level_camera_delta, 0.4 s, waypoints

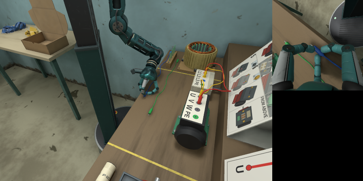R 25 590 650, -20 87 -46, 36 50 79, 19, tips 0 -17 137, 16 9 136, -16 9 136. Base. Camera 1355, -3 65 76, 100 5 0

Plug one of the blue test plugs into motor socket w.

R499504499500500501481t500504497i495497498m506497498 B500500500
